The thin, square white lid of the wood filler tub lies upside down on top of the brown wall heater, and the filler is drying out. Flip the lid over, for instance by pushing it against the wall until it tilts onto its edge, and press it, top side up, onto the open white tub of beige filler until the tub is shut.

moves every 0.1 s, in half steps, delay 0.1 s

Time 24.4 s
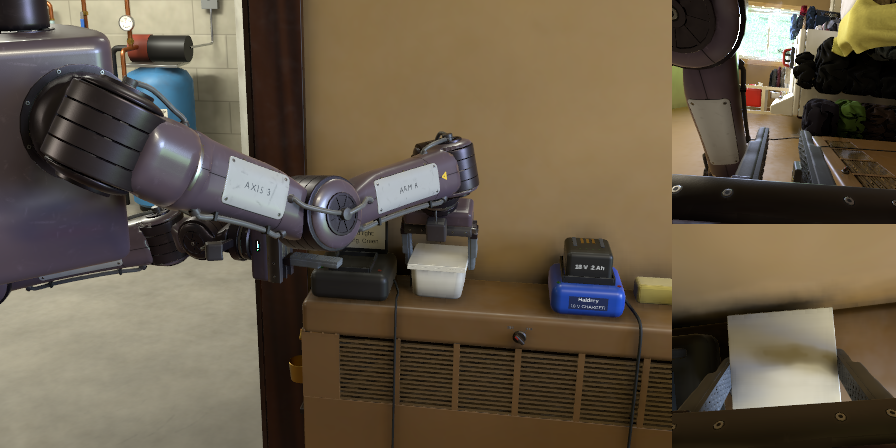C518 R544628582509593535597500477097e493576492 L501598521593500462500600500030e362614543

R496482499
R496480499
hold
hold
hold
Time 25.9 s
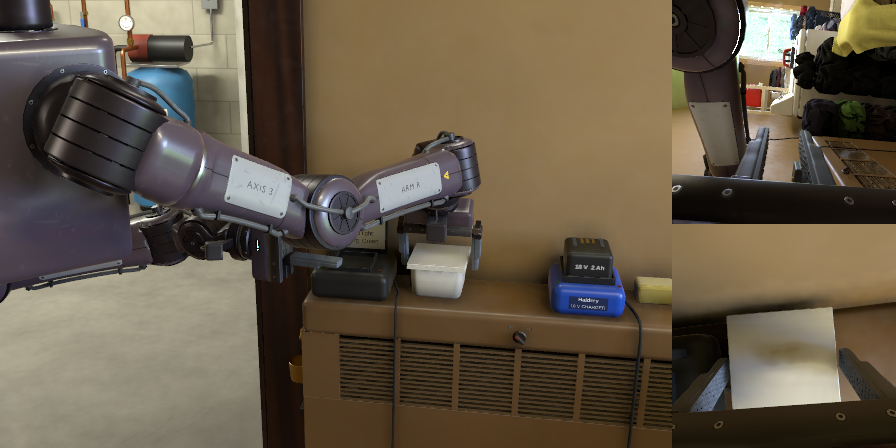C518 R544628582508593535597500477110e493575493 L500598521593500462500600500030e362614543

Re511480500
Re520466500
Re520462500
Re518462502
Re514462506
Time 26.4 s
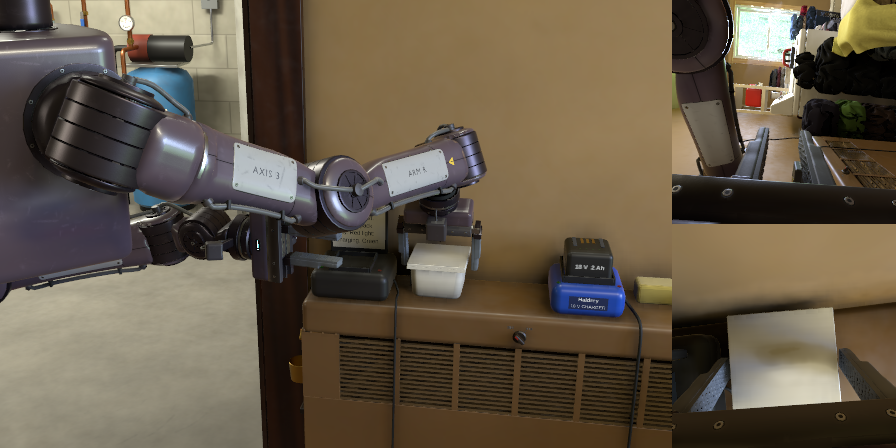C518 R544628582508593535597500477110e496570493 L501598521593500462500600500030e362614543

Re517454506
Re513458507
Re510458510
Re510446513
Re511436514
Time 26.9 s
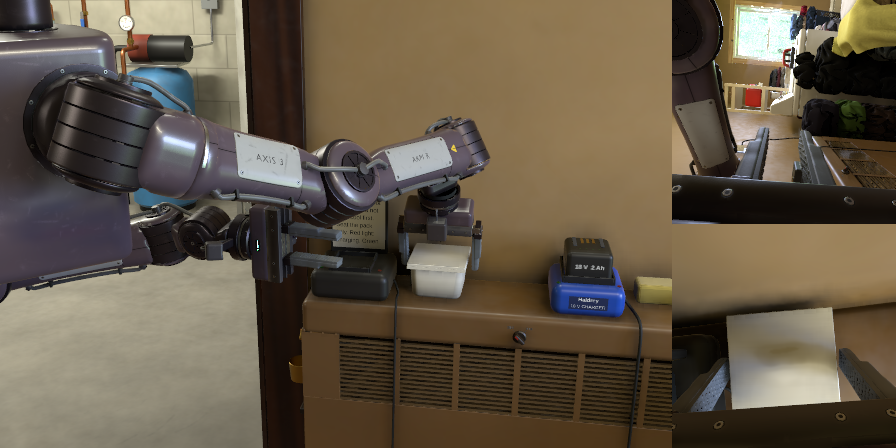C518 R544628582508593535597501477110e498566493 L500598521593500462500600500030e362614543

Re506448514
Re503464511
Re500474511 Le504498504
Re499480507 Le503492503
Re497478506 Le503488503
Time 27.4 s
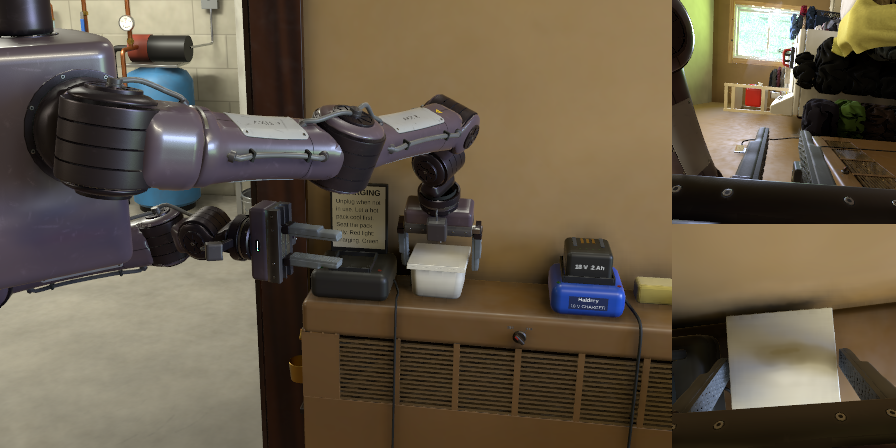C518 R544628582508593535597500477110e500555495 L500598521593500462500600500030e362615543

Re497480506 Le501488501
Re499482504 Le501490501
Re497482506 Le503490503
Re496482504
R496498499501500499500e501482501
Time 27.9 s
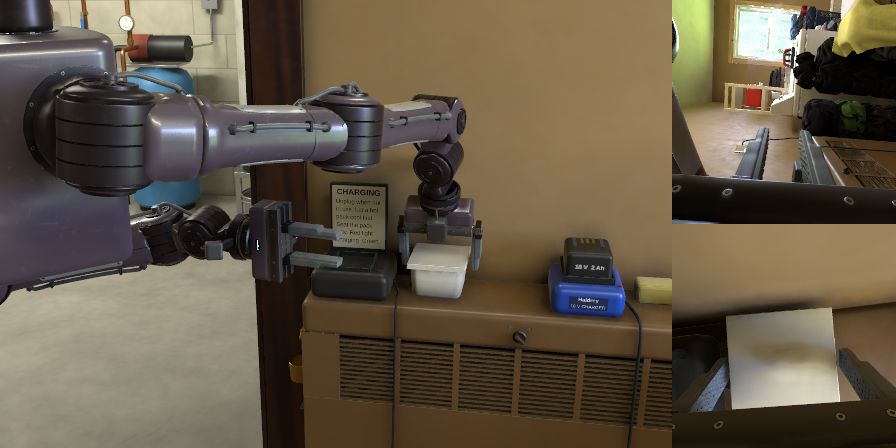C518 R544627582508593535597501477110e501550495 L500598521593500462500600500030e362615543

R496500496e504482501
R497490494e504476499
R496472490
R494452480
R492436469
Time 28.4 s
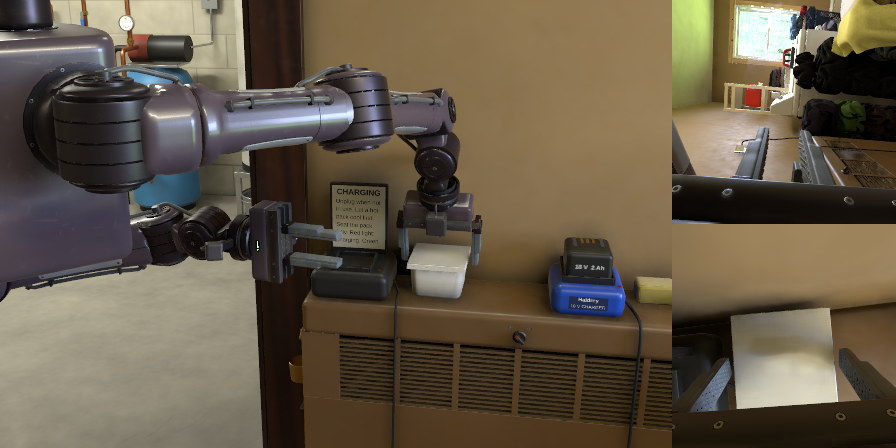C518 R544624581508593535597500477110e504543492 L500598521593500462500600500030e362614543

R489428457
R485430442
R485436433e527458428
R485444436
R486454446
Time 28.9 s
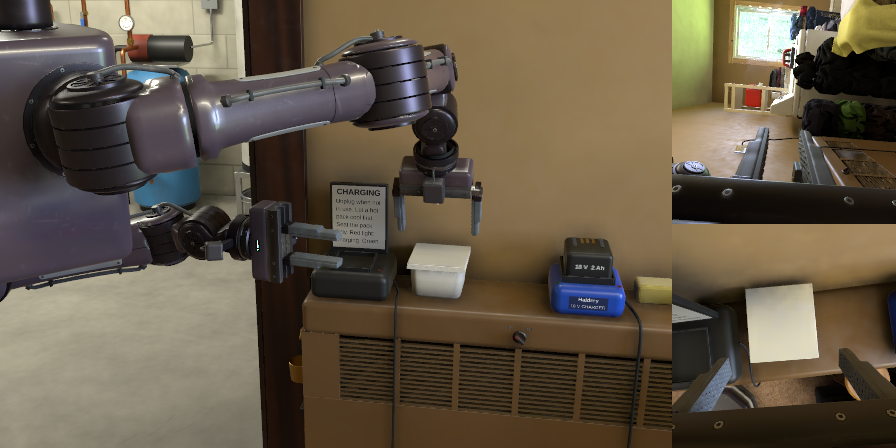C518 R541606567509593535597500477110e513532474 L500598521593500462500600500030e362614543

R490466462
R493480476
R496490490
hold
hold
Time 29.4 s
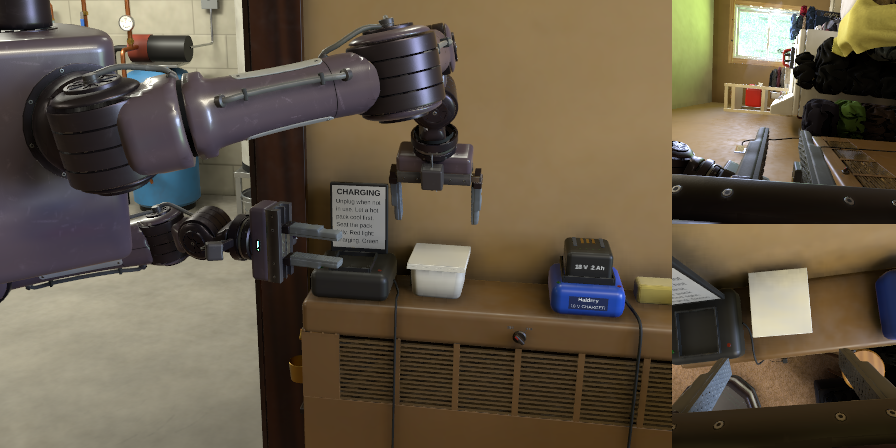C518 R539599560508593535597500477110e515528464 L501598521593500462500600500030e362614543

hold
hold
hold
hold
hold
